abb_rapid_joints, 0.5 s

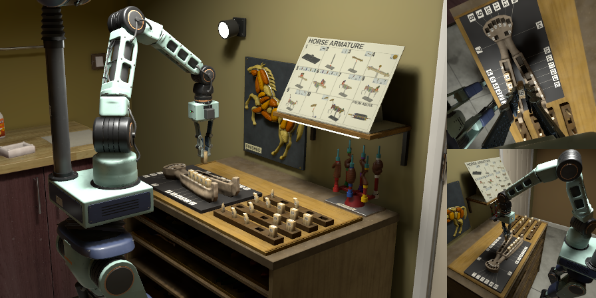R joints -54 27 -43 108 22 52 95, 460 153 176, 1 0 -100, 100 -7 1, 16. Torso joints 408. Base. Camera -711 -1538 767, 57 77 -27, 80 -60 1
MoveAbsJ [-54.1,27.2,-42.6,108.4,22.5,52.4,94.7], vmax, fine, tool0;
g_MoveTo 15.7;
Set_torso [407.9];
Set_base [0.0,0.0,0.0];

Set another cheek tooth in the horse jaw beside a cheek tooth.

MoveAbsJ [-61.6,30.4,-41.0,110.9,26.0,48.0,101.1], vmax, fine, tool0;
g_MoveTo 0.0;
Set_base [-0.1,0.0,0.0];
